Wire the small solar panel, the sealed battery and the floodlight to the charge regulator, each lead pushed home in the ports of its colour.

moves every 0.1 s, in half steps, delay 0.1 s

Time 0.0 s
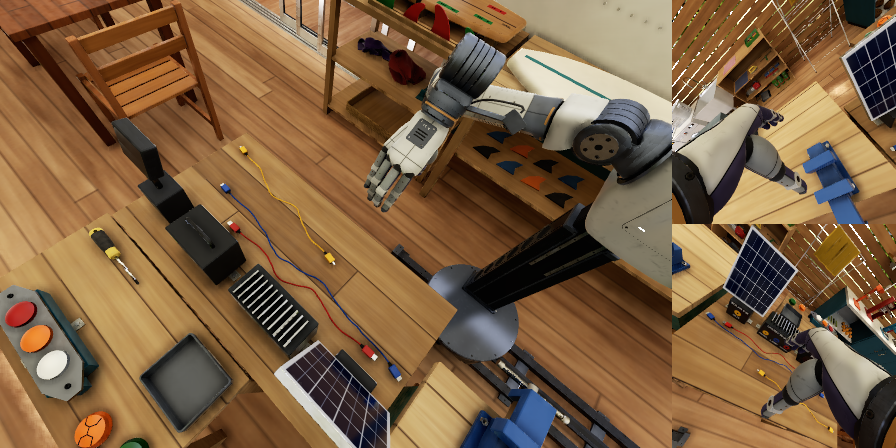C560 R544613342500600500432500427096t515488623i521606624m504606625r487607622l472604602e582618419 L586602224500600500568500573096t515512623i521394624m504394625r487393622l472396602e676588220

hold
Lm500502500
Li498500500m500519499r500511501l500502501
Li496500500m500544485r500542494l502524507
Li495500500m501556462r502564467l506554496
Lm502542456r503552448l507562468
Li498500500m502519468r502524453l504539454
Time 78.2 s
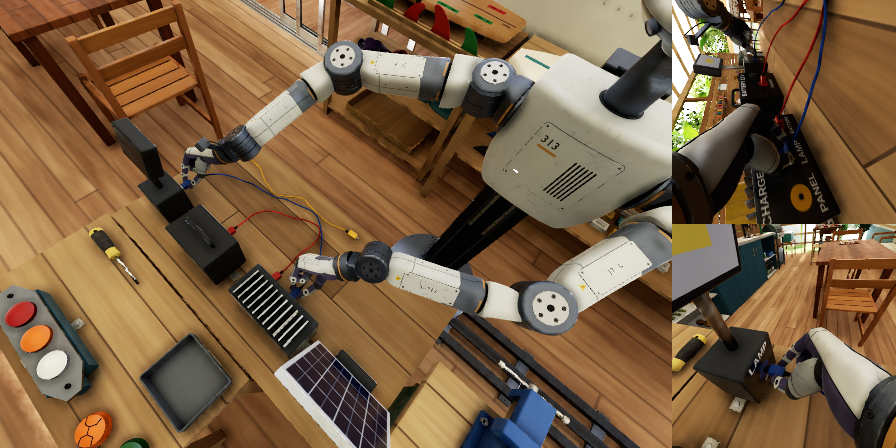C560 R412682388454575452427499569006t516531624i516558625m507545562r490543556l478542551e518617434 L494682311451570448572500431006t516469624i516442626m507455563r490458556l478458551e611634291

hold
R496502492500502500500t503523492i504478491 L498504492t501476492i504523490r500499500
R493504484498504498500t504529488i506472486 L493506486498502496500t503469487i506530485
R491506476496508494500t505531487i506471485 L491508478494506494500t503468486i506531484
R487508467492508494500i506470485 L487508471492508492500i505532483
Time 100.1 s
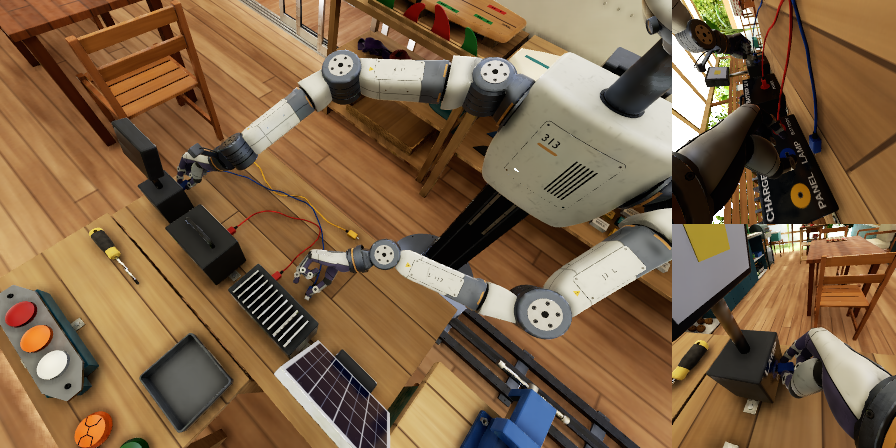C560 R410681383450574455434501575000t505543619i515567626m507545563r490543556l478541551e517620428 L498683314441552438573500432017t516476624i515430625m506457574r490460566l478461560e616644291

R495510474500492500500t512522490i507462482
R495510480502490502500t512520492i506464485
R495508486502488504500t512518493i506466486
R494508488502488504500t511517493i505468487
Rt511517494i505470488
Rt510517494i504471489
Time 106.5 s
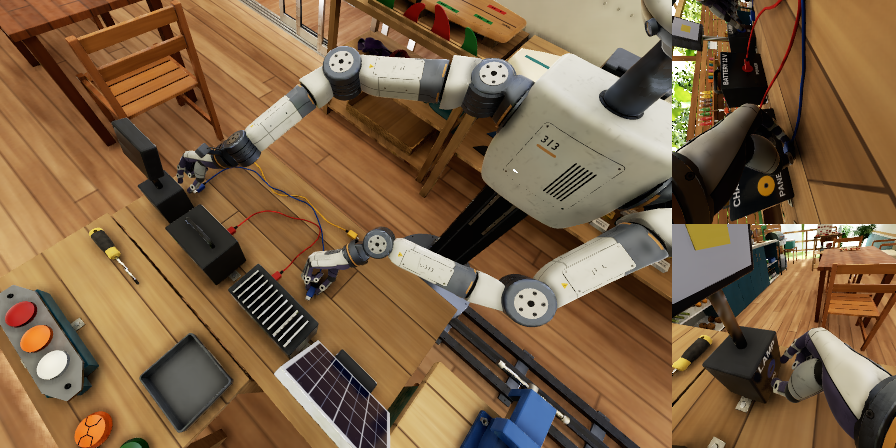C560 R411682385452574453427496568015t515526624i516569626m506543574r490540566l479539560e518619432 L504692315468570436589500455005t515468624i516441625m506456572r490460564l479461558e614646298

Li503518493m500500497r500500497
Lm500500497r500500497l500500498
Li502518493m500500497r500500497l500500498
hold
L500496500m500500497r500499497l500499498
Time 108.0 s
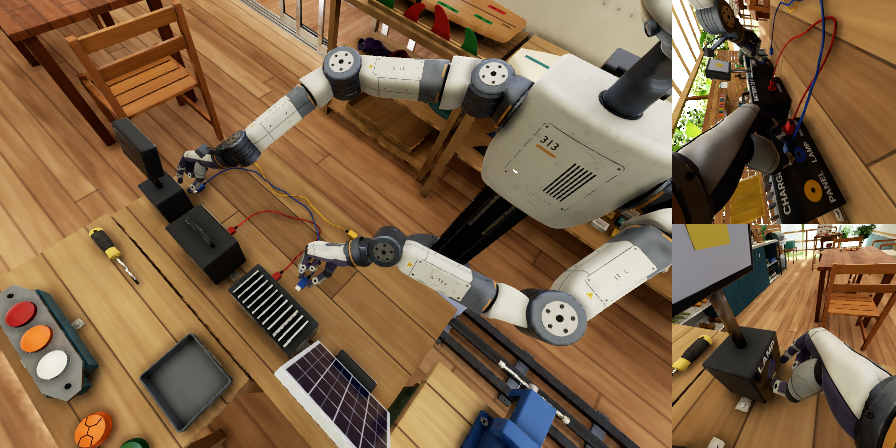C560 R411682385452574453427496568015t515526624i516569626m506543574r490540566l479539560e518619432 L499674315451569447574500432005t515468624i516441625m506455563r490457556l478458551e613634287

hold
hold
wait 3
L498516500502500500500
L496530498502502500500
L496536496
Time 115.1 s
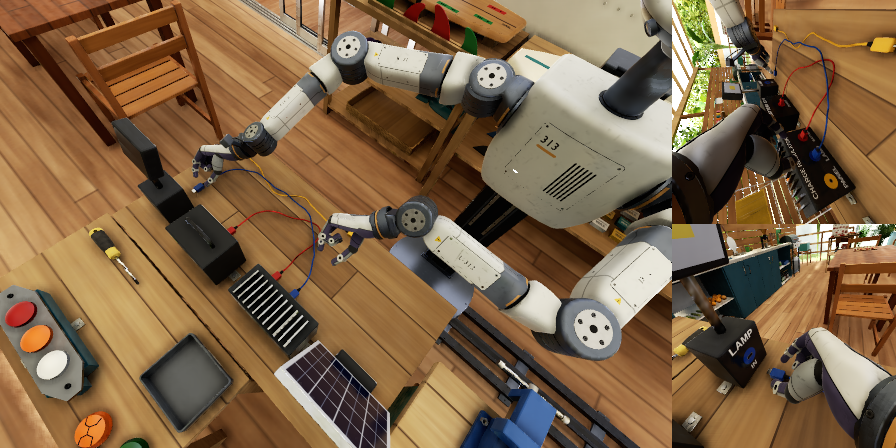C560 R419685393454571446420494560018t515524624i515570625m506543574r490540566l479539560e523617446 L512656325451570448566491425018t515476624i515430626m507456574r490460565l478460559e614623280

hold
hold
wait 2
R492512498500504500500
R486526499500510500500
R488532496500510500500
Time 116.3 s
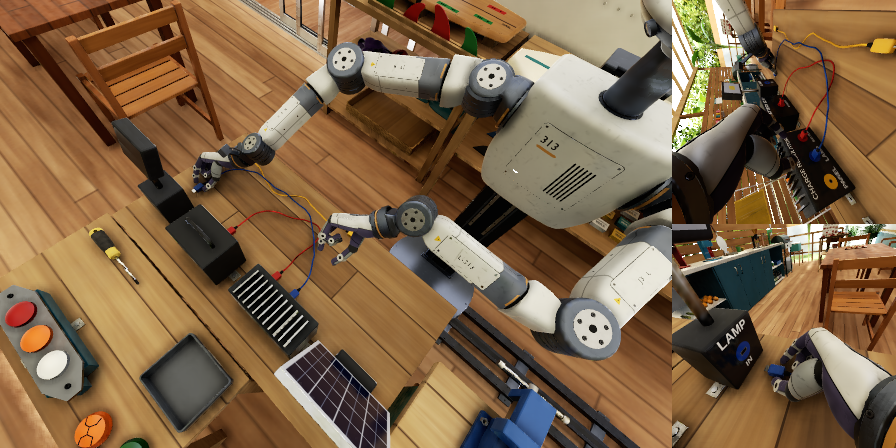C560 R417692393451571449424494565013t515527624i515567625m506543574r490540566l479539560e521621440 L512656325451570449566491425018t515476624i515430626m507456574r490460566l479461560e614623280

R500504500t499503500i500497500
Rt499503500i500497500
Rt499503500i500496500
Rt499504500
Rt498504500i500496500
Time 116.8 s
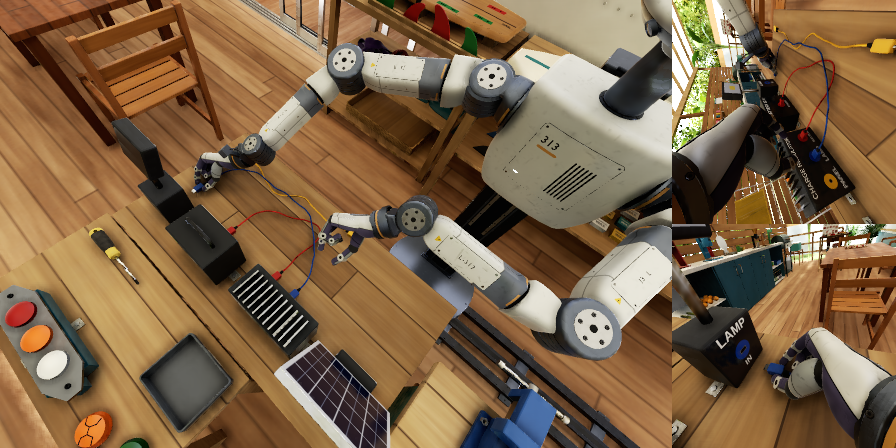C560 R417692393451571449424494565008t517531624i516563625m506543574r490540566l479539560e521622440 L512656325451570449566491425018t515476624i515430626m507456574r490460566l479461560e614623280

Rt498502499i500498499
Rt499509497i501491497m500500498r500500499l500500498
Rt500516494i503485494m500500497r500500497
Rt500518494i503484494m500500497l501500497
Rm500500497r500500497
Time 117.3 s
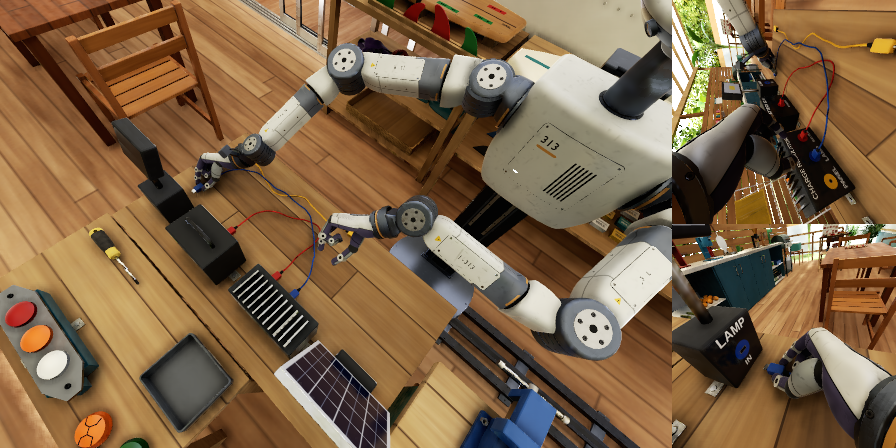C560 R417692393451571449424494565004t517533624i516561625m506543572r490540564l479539558e521622440 L512656325451570449566491425018t515476624i515430626m507456574r490460566l479461560e614623280

Rm500500497r500500497l501501498
R500498500t499514496i501487496m500500497l500500498
R500480500t500516495i502485495m500500497r500500497l500500498
R500458500500502500500t500514496i502487496m500500497l500500498 L500500500
R504442502500504500500t500508498i501492498m500500497r500501497l500501498
R510440504500506500500t500506498i501493498m500500497l500501498
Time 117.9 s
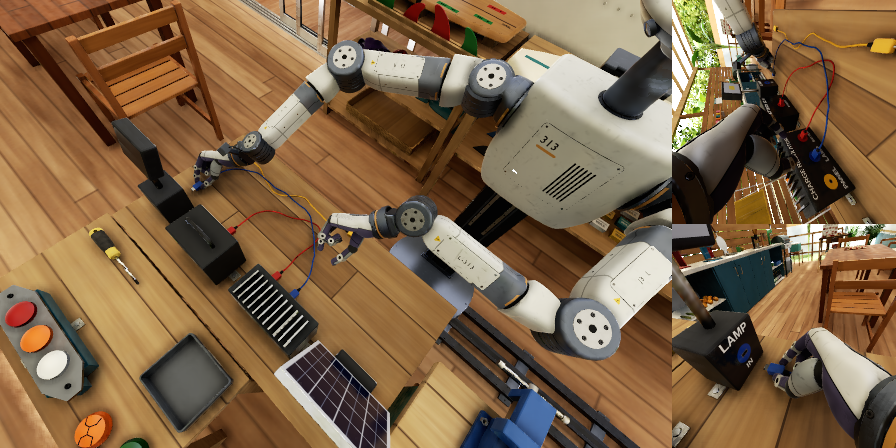C560 R417689393451571449424494565004t516533624i516561625m507544567r490540560l479540554e521620441 L512656325451570449566491425018t515476624i515430626m507456574r490460566l479461560e614623280

R508456500m500500497r500501498l500501498
R500476494500504500500m500501498r500501498
R492494488i501493498l500501499
R487498484
R492500490t501507498r499501499
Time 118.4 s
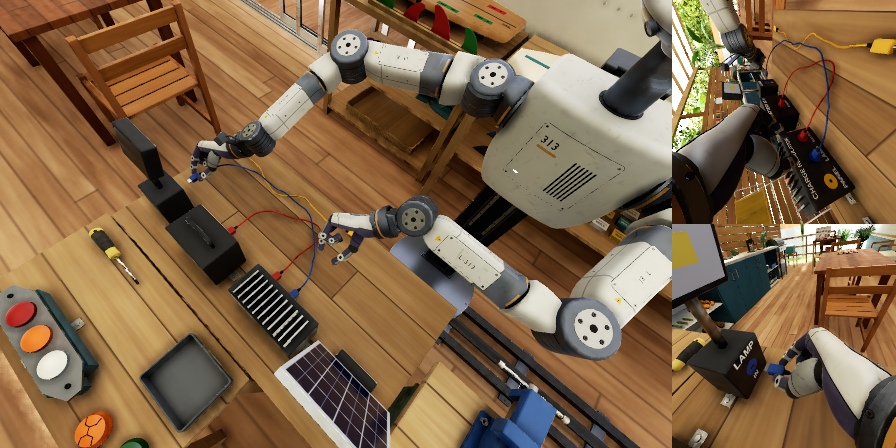C560 R418680392449571451427494568006t516532624i516561625m507544563r490542556l478541552e522616444 L512656325451570449566491425018t515476624i515430626m507456574r490460566l479461560e614623280

hold
hold
R500500500
hold
hold
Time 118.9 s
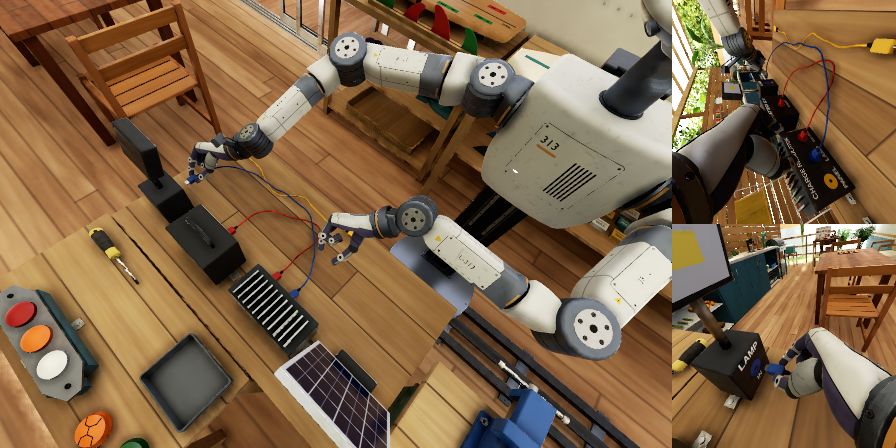C560 R417680391449571451427494568006t516532624i516561625m507545563r490542556l478542551e521617443 L512656325451570449566491425018t515476624i515430626m507456574r490460566l479461560e614623280

hold
hold
R496506498498500494500
R490512494496502488500
R488510490496502488500
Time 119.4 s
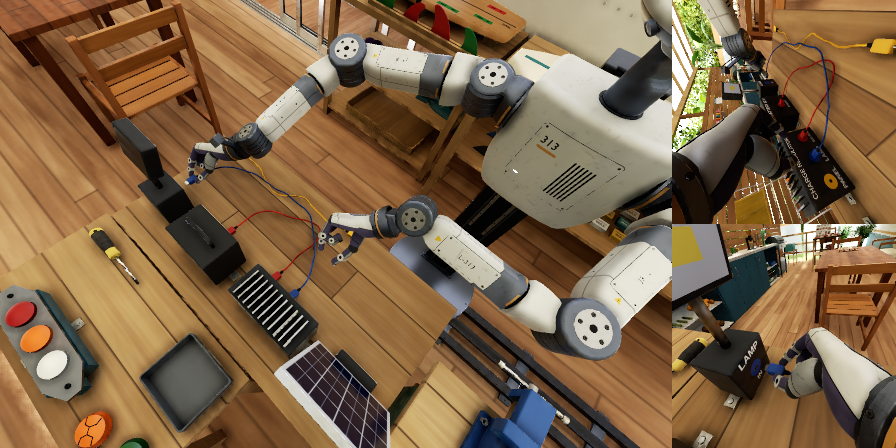C560 R416680391451572451427497568006t516532624i516561625m507545563r490542556l478542551e521617442 L512656325451570449566491425018t515476624i515430626m507456574r490460566l479461560e614623280

R488504488498500492500
R490500488500500496500
R490498488
R492500488
R492500494
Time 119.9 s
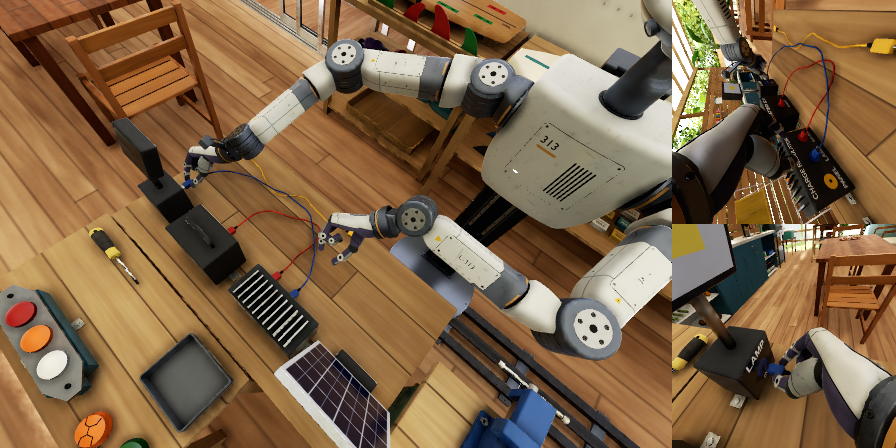C560 R413681388454573450427501569006t516532624i516561625m507545563r490542556l478542551e519618437 L512656325451570448566491425018t515476624i515430626m507456574r490460566l479461560e614623280

R494502494
R496500494
R496500492500502498500t502508498r500501500
R496502490498502498500t503510497i501491497
R496502490498502498500t504512497i502489497
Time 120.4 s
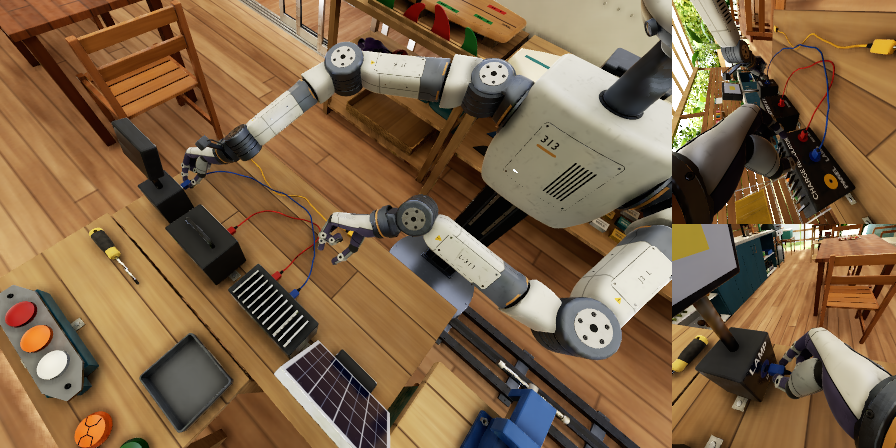C560 R412681387454574450428502569005t515533624i515561625m507545563r490543556l478542551e519619435 L512656325451570448566491425018t515476624i515430626m507456574r490460566l479461560e614623280

R498502494t502510497i501491497m500501499
Rt503511497i502489497
Rt503513496i502487495
Rt503514496i503485495
Rt503516495i503483494
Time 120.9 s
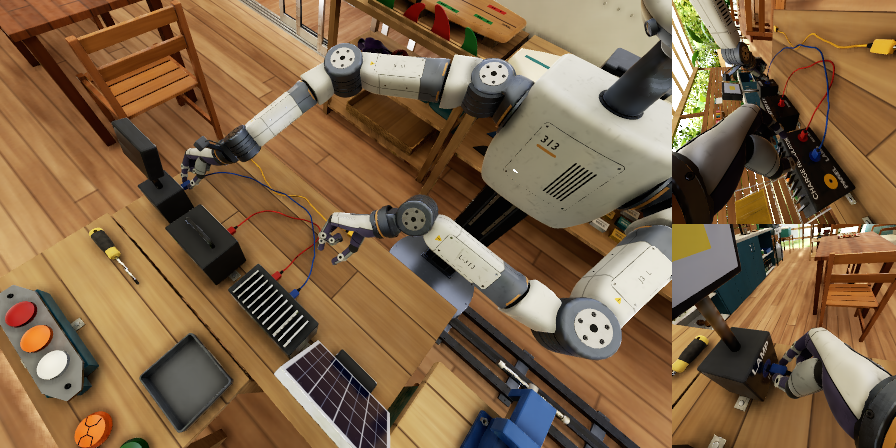C560 R412681386454574450428503570005t516533624i516561625m507546562r490543556l478542551e518619434 L512656325451570448566491425018t515476624i515430626m507456574r490460566l479461560e614623280

Ri503484494
hold
hold
R498502492498502498500t504524490i504476490
R496504488498504498500t505528488i505473488
R495504484496504498500
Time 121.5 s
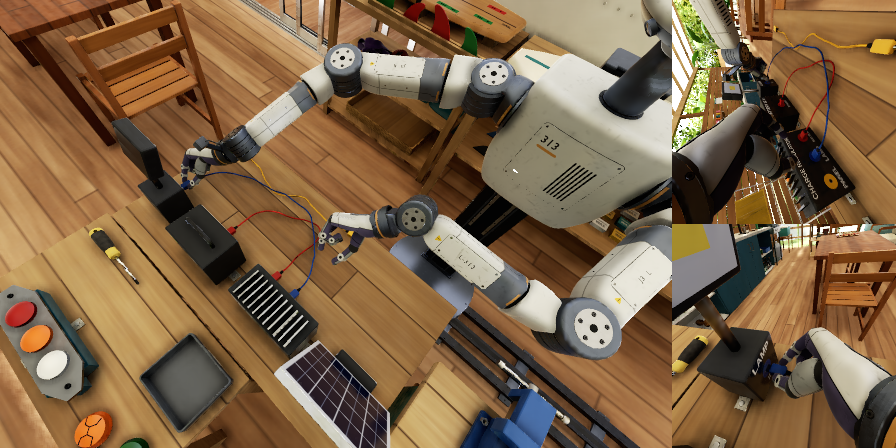C560 R412681386454574451430504571004t516534624i516561625m507546562r490543556l478542551e518619434 L512656325451570448566491425018t515476624i515430626m507456574r490460566l479461560e614623280

R493504482496504498500t505528488i505472487
R493504482496504496500
R493504480
hold
hold
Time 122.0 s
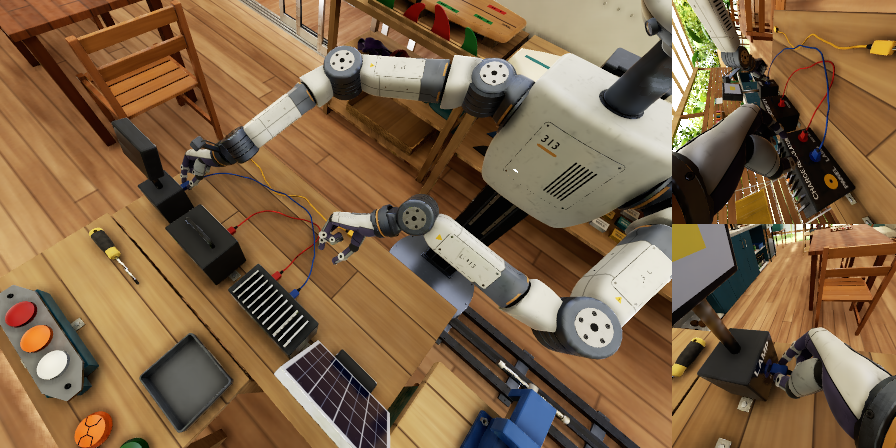C560 R412682386454574451432506573004t515535623i517561625m507546562r490543556l478542551e518619432 L512656325451570448566491425018t515476624i515430626m507456574r490460566l479461560e614623280

hold
hold
R493504480
R493504478498500500500t508527488
R491504476e493496480
R491504476498498498500e493496480
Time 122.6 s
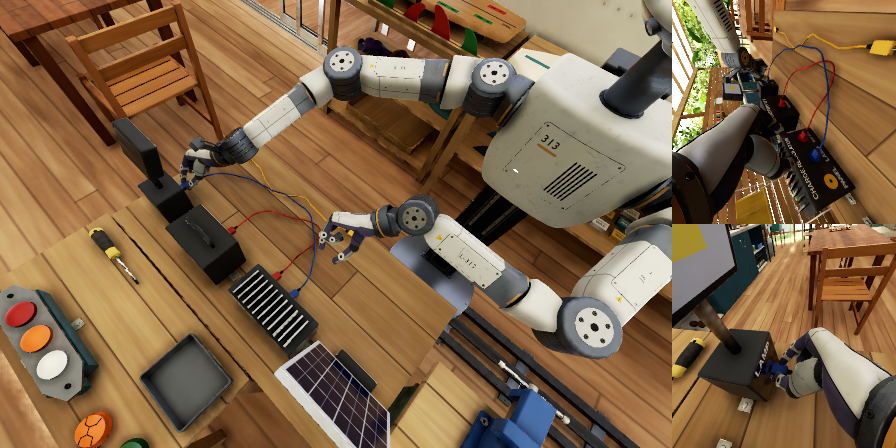C560 R412682385453574451433506574004t514535623i517561625m507546562r490543556l478542551e518620431 L512656325451570448566491425018t515476624i515430626m507456574r490460566l479461560e614623280

R491504474498498498500
Rt504527488
R491506474
hold
hold
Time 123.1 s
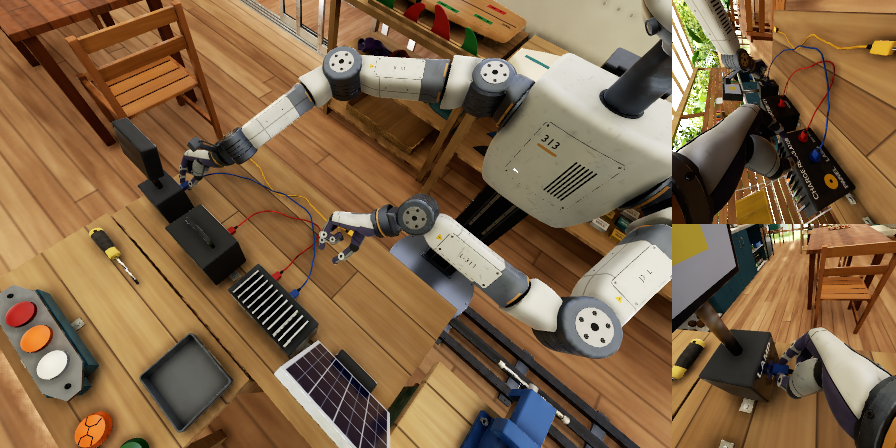C560 R411681385454574451433507574003t511536623i517562625m507546562r490543556l478542551e517619430 L512656325451570448566491425018t515476624i515430626m507456574r490460566l479461560e614623280

hold
hold
R495506474498498500500t509525489
R493504472
R493504470t508525489
hold
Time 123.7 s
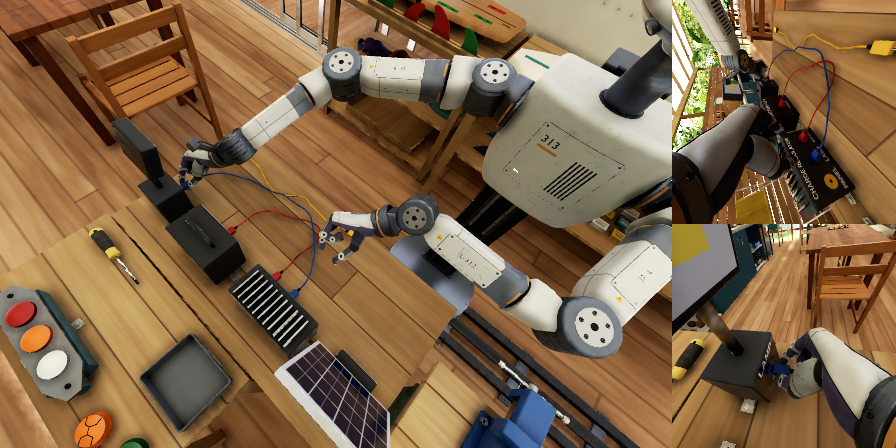C560 R411681385453574451434507575002t510537622i517562625m507546562r490543556l478542551e517619429 L512656326451570448566491425018t515476624i515430626m507456574r490460566l479461560e614623280

R493506470498498498500
hold
hold
hold
R493510474494496502500t510526489i505469485
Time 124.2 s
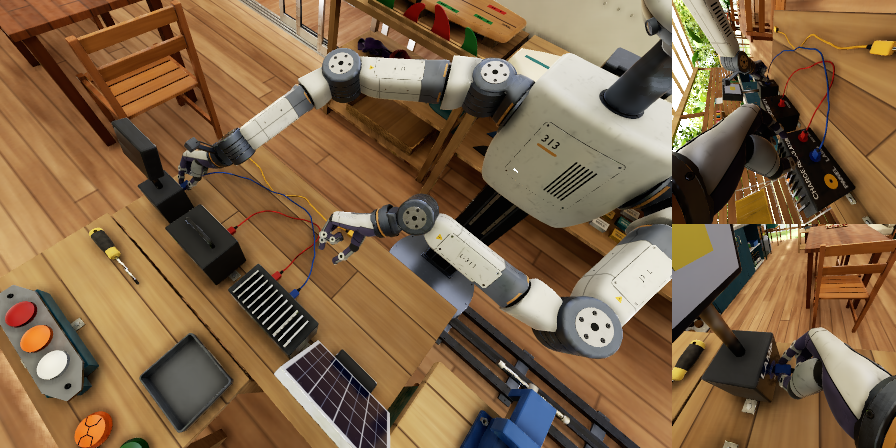C560 R411681384454574452435508575002t508537622i517562625m507546562r490543556l478542551e517619428 L512656326451570448566491425018t515476624i515430626m507456574r490460566l479461560e614623280

R493510474490496504500
R495510472486496505500
R497506472486496503500
R495506472488496504500
R493504472490496506500
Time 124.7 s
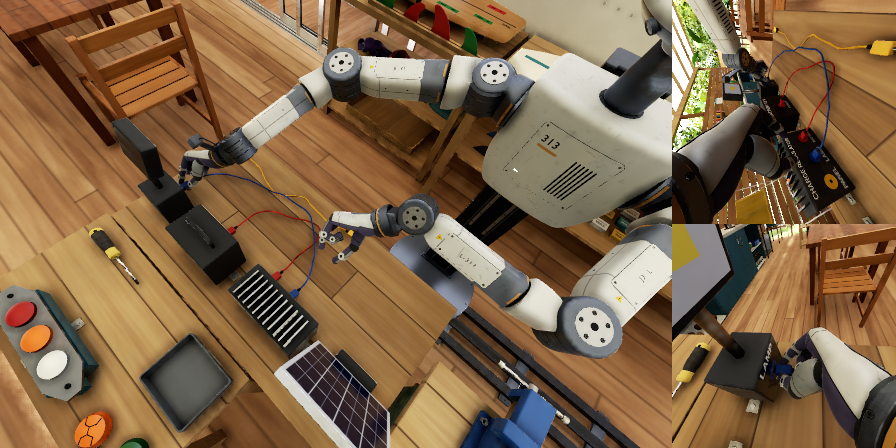C560 R410681384451569446434512574002t507538622i515563625m507545562r490543556l478542551e517620431 L512656326451570448566491425018t515476624i515430626m507456574r490460566l479461560e614623280

R493506472492496506500
R493506472494496504500
R493508472
R495508470
hold
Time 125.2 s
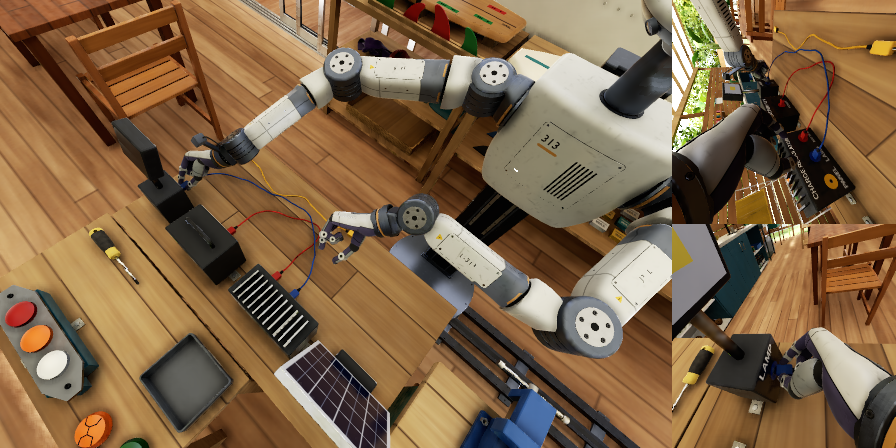C560 R410681384449566444434512574001t507538621i515563625m507545562r490543556l478542551e518620431 L512656326451570448566491425018t515476624i515430626m507456574r490460566l479461560e614623280

hold
hold
R495506470t512527488i507467484
R495504468
hold
R497504468
R497504468
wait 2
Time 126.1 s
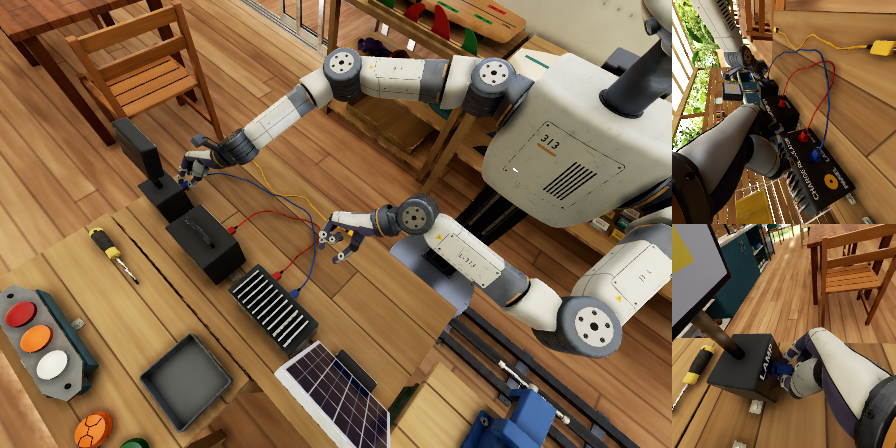C560 R410681384449566444434512574001t506538621i515563625m507545562r490543556l478542551e518620431 L512656326451570448566491425018t515476624i515430626m507456574r490460566l479461560e614623280

R497504468494496498500t512528487i507466483
R495502466492496496500
R495502466492496494500
R497502466494496496500
hold
hold
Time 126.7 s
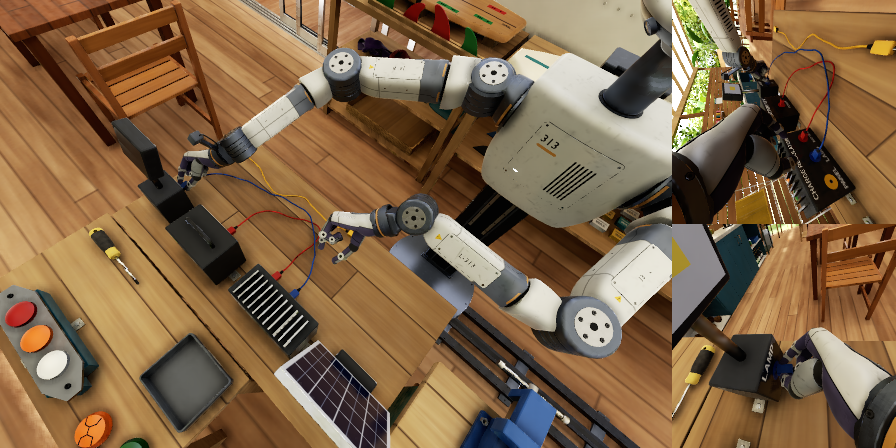C560 R410681383451565442435517574001t506539621i515563625m507546562r490543556l478542551e517620431 L512656326451570448566491425018t515476624i515430626m507456574r490460566l479461560e614623280

hold
R497502468
R495502466
hold
R493502466
hold
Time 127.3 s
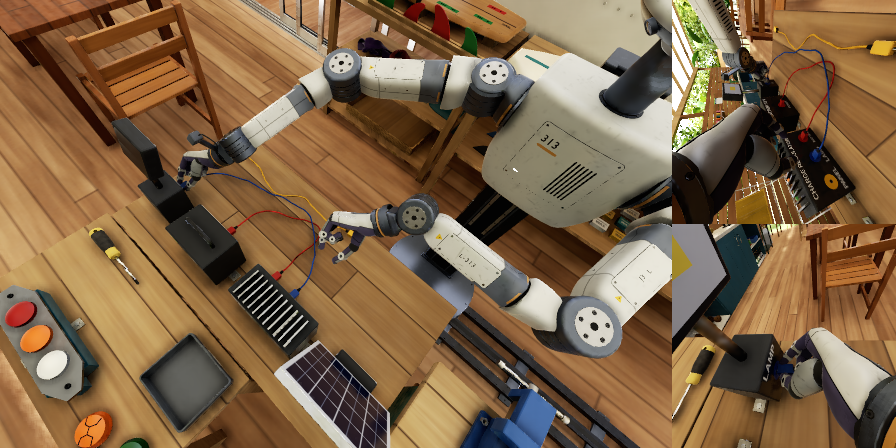C560 R410681383451565442435517574000t505539621i515563625m507546562r490543556l478542551e517620430 L512656326451570448566491425018t515476624i515430626m507456574r490460566l479461560e614623280

hold
hold
R499502484498498500500t507514495i503481493
R502502500500500500500t500501500i500499500
R502502502t500498500i500502500
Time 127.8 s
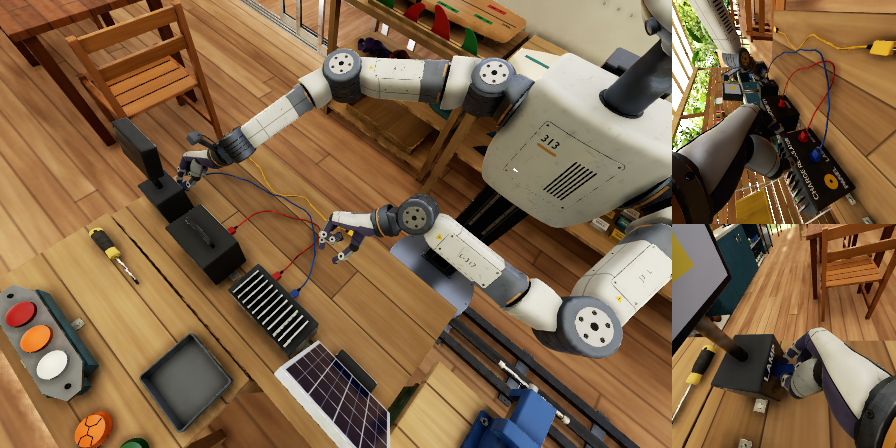C560 R410681383451565442435517574001t505539621i515564625m507546562r490543556l478542551e517620430 L512656326451570448566491425018t515476624i515430626m507456574r490460566l479461560e614623280

R504500502t500496500i500504500 L500500496e502492496
R513490514t503489501i500506500m500500502r500499502l500499501 L508494498e504484490
R521478529502498500500t507488502i500506499m500498507r500500504l500500503 L518490497e509478482
R532472547508490494500t507490503i500503500m500498507r500499505l500499504 L526486497e511470478
R536474555514480487500t506495502i500499500m500498508r500499503 L530482495e515472475
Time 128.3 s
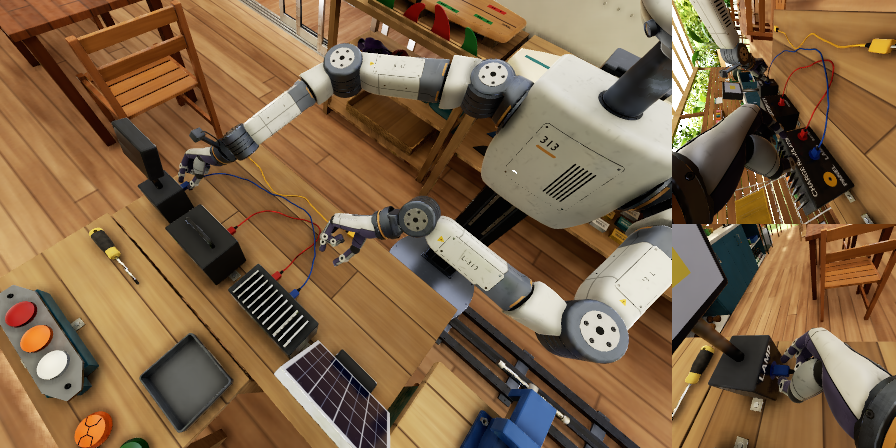C560 R413678387452566443434516574016t509527623i515571625m507544567r490543559l478541553e520616439 L514655324451570449566492425018t515476624i515430626m507456574r490460566l479461560e616618277

R538480558517474483500t504498501m500500505r500497504l501497504 L534482493
R536488559521472483500m500500502r500498504l501498503 L536482493
R536494559523472483500m499500502r500499505l501499503 L538480492
R536498559523474485500m499500502r500500502 L540478492
R536500559523474485500r500500502l500500502 L542476492
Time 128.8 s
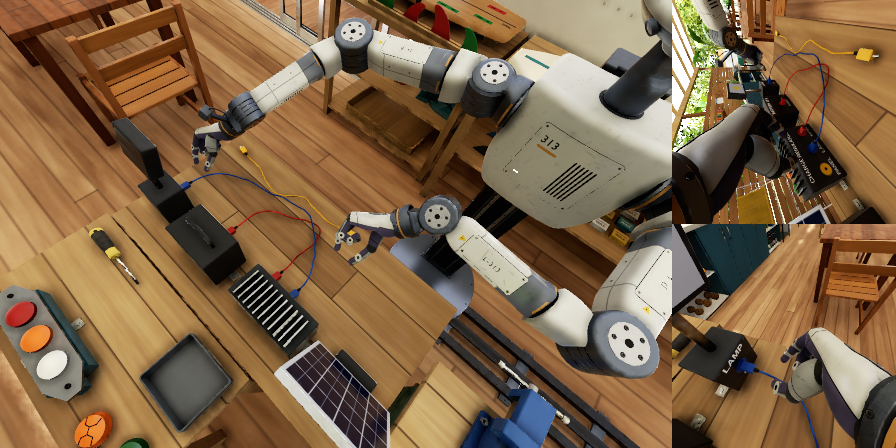C560 R422675400472579446423515562018t514524624i515570625m507543572r490540564l478539558e524611450 L522651323451570449566492425018t515476624i515430626m507456574r490460566l479461560e619616272

R536502559523472487500 L542478490
R536504559523472487500 L540478490
R536508559524472489500l501500500 L540478492
R536508557526474489500 L538480492
R536510557526474491500 L536482493
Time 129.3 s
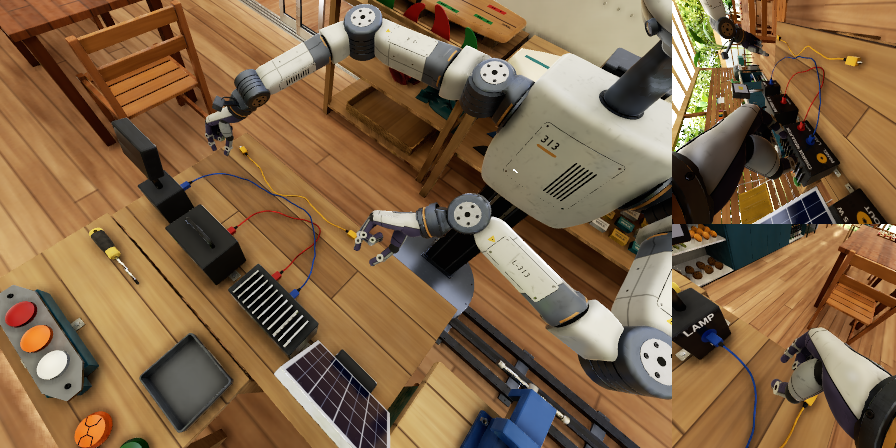C560 R433676417494592461411513543018t514524624i515570625m506543574r490540566l479539560e531607460 L533644321451570449566492425018t515476624i515430626m507456574r490460566l479461560e627613265

R536510557526474493500 L532482493
R538514556526472493500 L528484495
R536518557528472493500 L526486495
R534522553526474495500 L522488495
R528528541524476497500 L520488495
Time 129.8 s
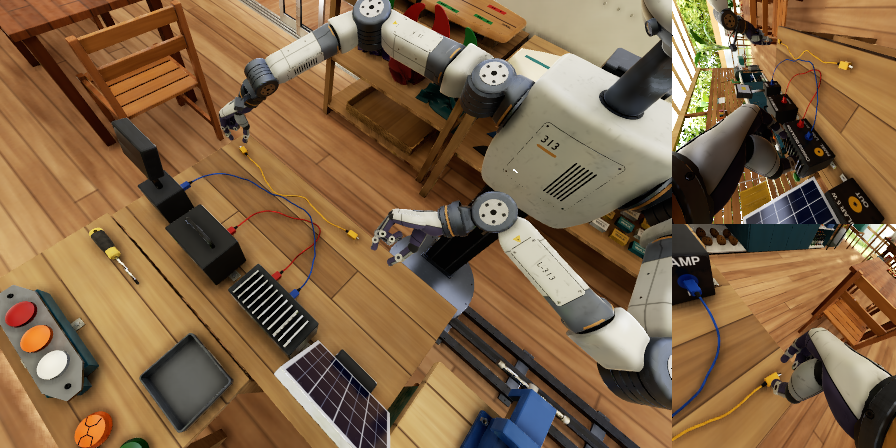C560 R441680431506598482404510526018t514524624i515570625m506543574r490540566l479539560e535604465 L541641320451570449566492425018t515476624i515430626m507456574r490460566l479461560e630611262

R521532529520480497500 L516490497
R511524514512488498500 L510496498
R502510506
hold
L500500500
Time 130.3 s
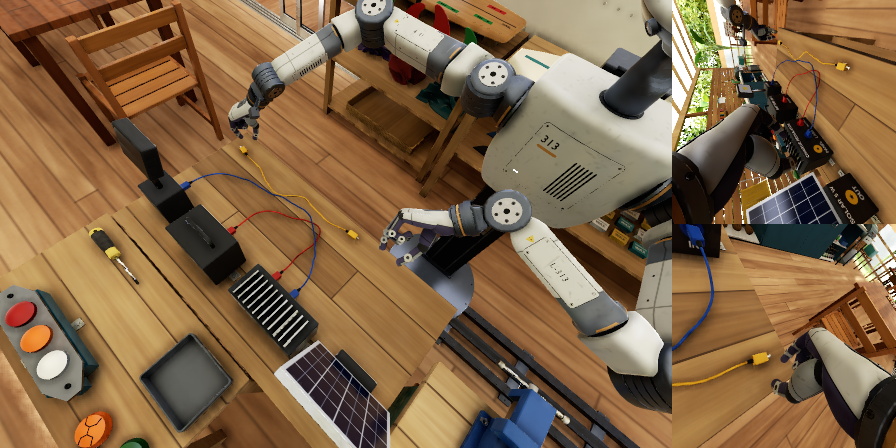C560 R446685438509600496401509514018t514524624i515570625m506543574r490540566l479539560e537603467 L544639319451570449566491425018t515476624i515430626m507456574r490460566l479461560e632610261

hold
R500496500 L500496500e500492500
R500488500 L500488500e500482500
R500474500e502480502 L500474500e502470500
R502460500e504470504 L500460500e500460500
R500448500e504460504 L500448500e500450500
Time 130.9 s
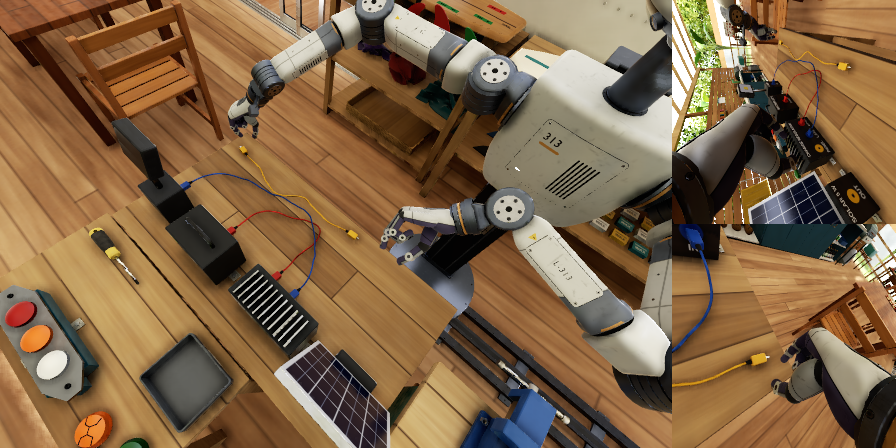C560 R446683438509600496401510514018t514524624i515570625m506543574r490540566l479539560e537601467 L544636319451570449566491425018t515476624i515430626m507456574r490460566l479461560e632607260

R500444500e502452502 L500444500e500448500
R500448500e500452500 L500448500e500450500
R500450500e500452500 L500450500e500452500
R500454500e500452500 L500454500e500452500
R500452500e500452500 L500452500e500452500
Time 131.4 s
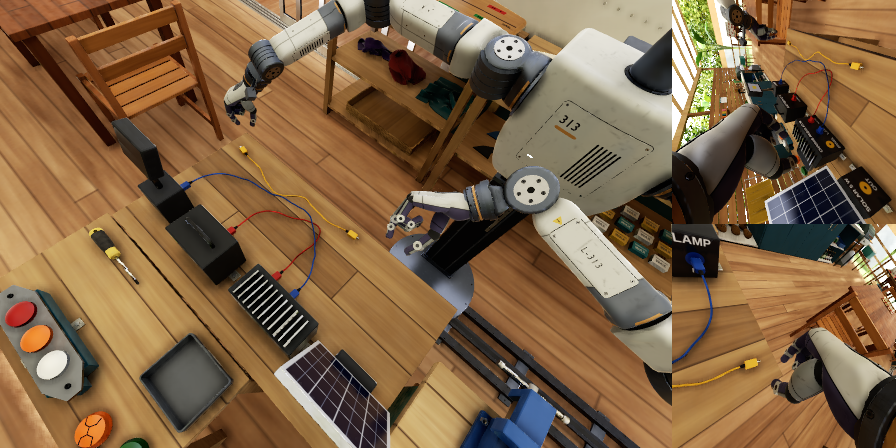C560 R446669438509600496401509514018t514524624i515570625m506543574r490540566l479539560e537590468 L544623319451570448566491425018t515476624i515430626m507456574r490460566l479461560e632594260

R500454498e500452500 L500454500e500454500
R500454498e500452500 L500454500e500454500
R500454500e500454500 L500456500e500454500
R500454500e500454500 L500454500e500454500
R500456500e500454500 L500456500e500454500
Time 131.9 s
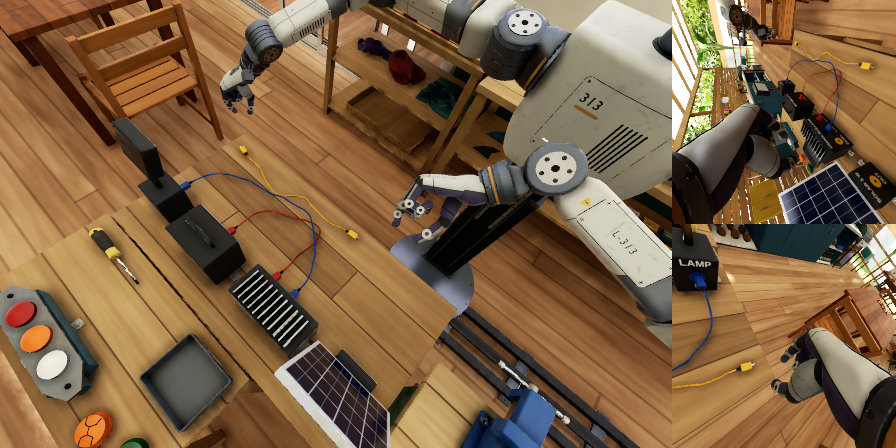C560 R446656438509600496401509514018t514524624i515570625m506543574r490540566l479539560e537575468 L544610319451570449566491425018t515476624i515430626m507456574r490460566l479461560e632580260

R500462500e498456498 L500462500e502458500
R500472500e496462496 L500474500e502468500
L500488500
hold
hold
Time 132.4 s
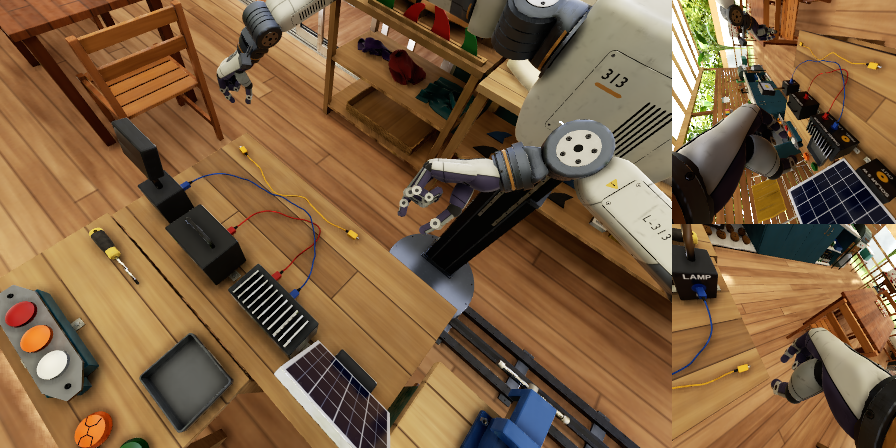C560 R446650438509600496401509514018t514524624i515570625m506543574r490540566l479539560e537568467 L544603319451570449566491425018t515476624i515430626m507456574r490460566l479461560e632574260

hold
hold
B500500501
B500500511
B500500528
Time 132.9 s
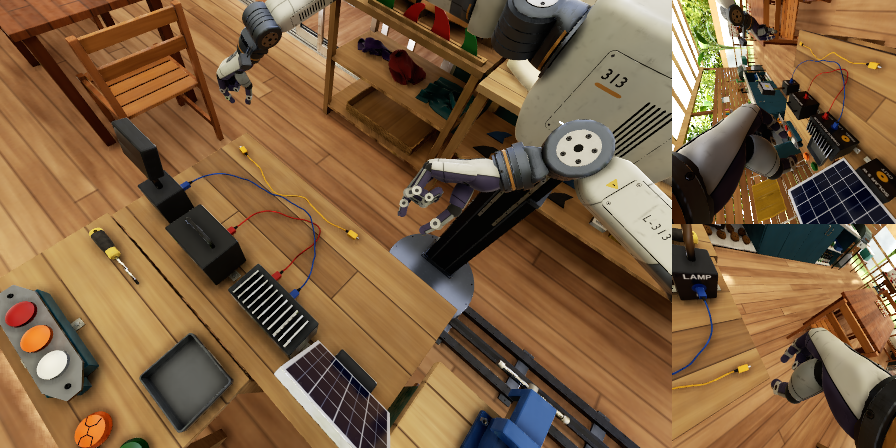C560 R445650436509600496401509513018t514524624i515570625m506543574r490540566l479539560e536568466 L545603318451570448567491426018t515476624i515430626m507456574r490460566l479461560e634574260

B500500545
B500500556
B500500557
B500500547
B500500530
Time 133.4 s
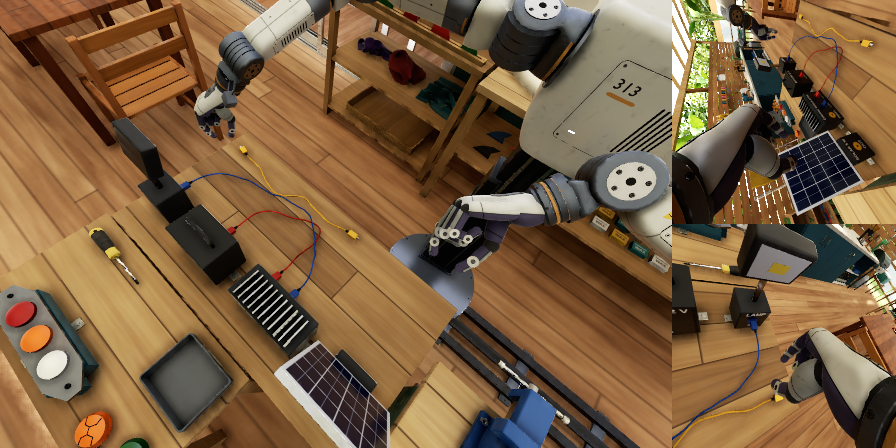C560 R439650400510600498401509496018t514524624i515570625m506543574r490540566l479539560e525568448 L557603300461570441578492438018t515476624i515430626m507456574r490460566l479461560e652574259

hold
hold
hold
hold
hold
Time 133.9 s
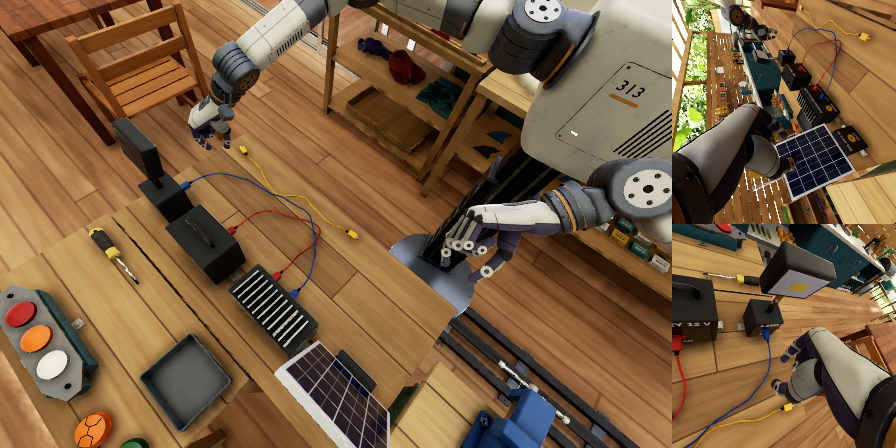C560 R439650394510600498401509493018t514524624i515570625m506543574r490540566l479539560e521568441 L559603298463570439580491441018t515476624i515430626m507456574r490460566l479461560e659574259

hold
hold
hold
R503512516510490502500
R507524530520480505500
